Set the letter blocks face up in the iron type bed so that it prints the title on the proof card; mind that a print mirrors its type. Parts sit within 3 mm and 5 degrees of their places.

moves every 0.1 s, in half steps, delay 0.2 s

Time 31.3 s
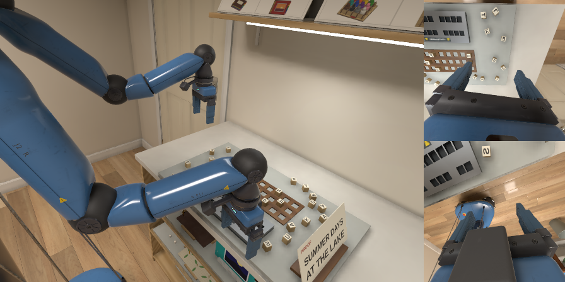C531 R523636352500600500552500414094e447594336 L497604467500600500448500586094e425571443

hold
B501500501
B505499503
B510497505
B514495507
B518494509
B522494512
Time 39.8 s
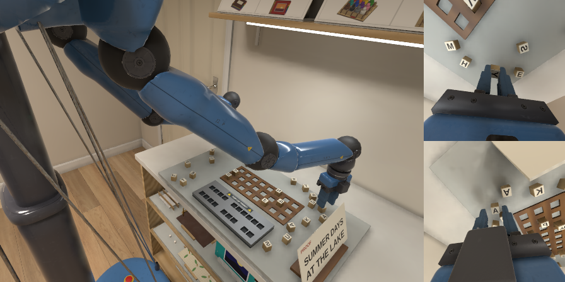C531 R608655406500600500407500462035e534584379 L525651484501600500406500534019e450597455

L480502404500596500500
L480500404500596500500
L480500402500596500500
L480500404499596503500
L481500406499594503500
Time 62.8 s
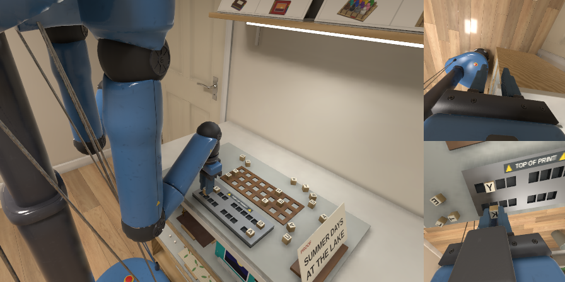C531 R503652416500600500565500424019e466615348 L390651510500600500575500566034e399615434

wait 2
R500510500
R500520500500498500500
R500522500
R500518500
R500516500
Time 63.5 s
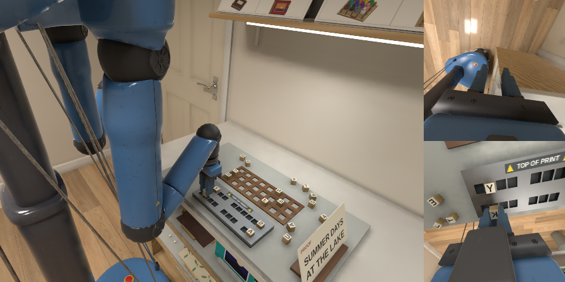C531 R503654416500600500566500425019e466615348 L390651510500600500575500566034e399615434

R500514500
R500508500
R500502500
hold
R500500500
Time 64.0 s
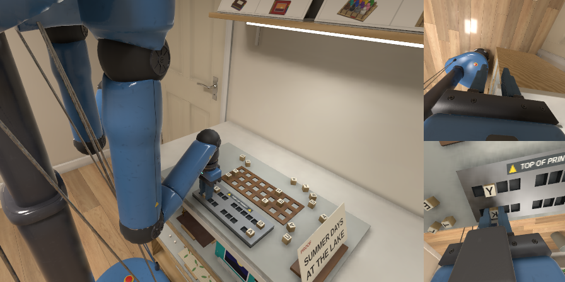C531 R503659416500600500566500425019e465615347 L390651510500600500575500566034e399615434

R500500500500500500515
hold
hold
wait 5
R500480500
R499462503500498500500
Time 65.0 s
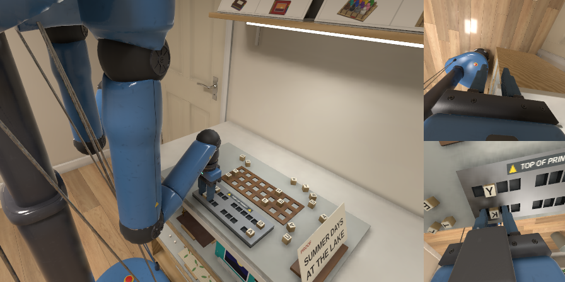C531 R503659416500600500566500425034e465615347 L390651510500600500575500566034e399615434

R493462516500488500500
R487470531500476500500
R475484560500454500500
R463496589500432500500
R458498604500420500500
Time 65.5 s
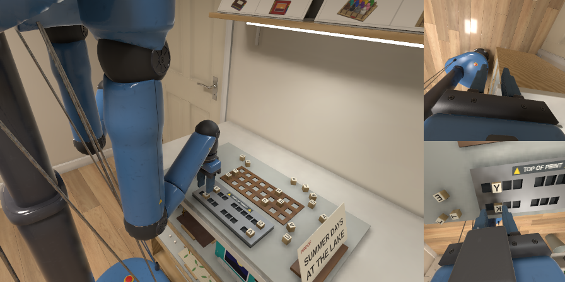C531 R501651420501600500573500432034e468615351 L390651510500600500575500566034e399615434

R457498606501418502500
R455500607501418502500
R454500605500418500500
R458502599500422500500
R465508588503432501500
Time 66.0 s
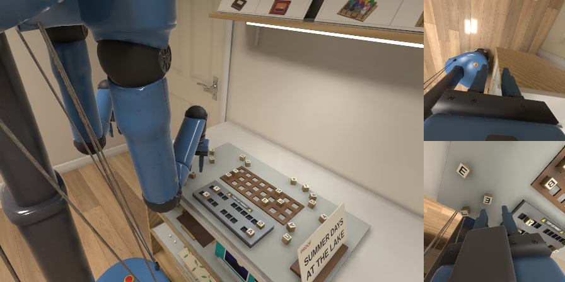C531 R490651447500600500600500498034e473614372 L391651510500600500575500566034e399615434

R475514560503452501500
R486520534500474500500
R495514515500488500500
hold
R500500500503500501500
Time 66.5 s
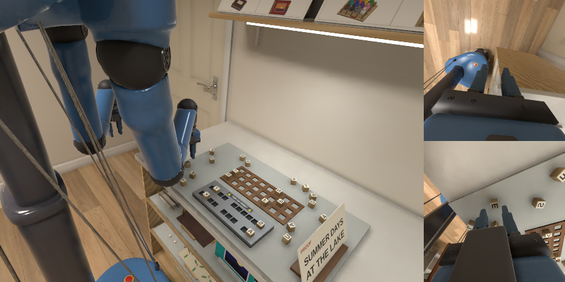C531 R482654467500600499587500550034e473609389 L390651510500600500575500566034e399615434

hold
R500502500
R500512500
R502524499
R502528499
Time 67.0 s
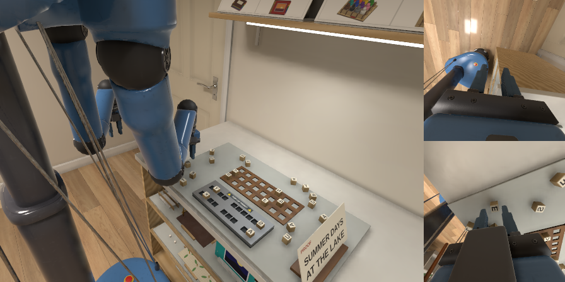C531 R482654467500600500586500551034e473609389 L390651510500600500575500566034e399615434

R500526500
R499516498
hold
hold
R500498500500500500466
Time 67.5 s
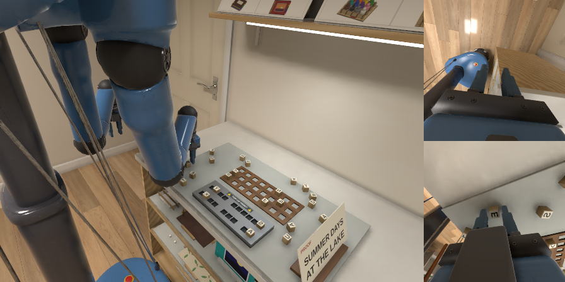C531 R482661467500600500586500551034e473609388 L391651510500600500575500566034e399615434

hold
hold
hold
hold
hold
hold
